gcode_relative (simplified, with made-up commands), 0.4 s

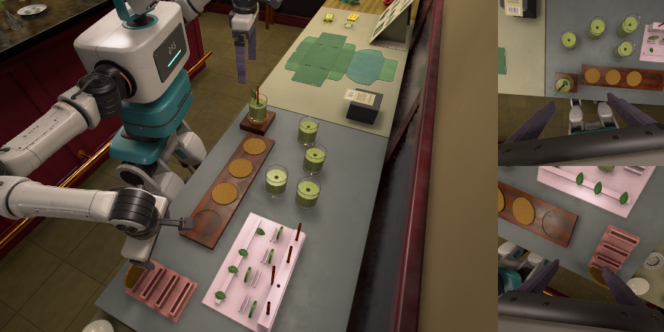R 257 -494 115, -20 17 -96, 1 -98 -18, 107. L 371 39 299, 0 0 -100, 0 -100 0, 128. Camera 563 -727 760, -16 62 -77, 97 22 -3

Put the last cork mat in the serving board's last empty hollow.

T1 G91 G1 X-17.2 Y-39.0 Z4.9 A-5.6 B10.5 C-7.8 S106.7
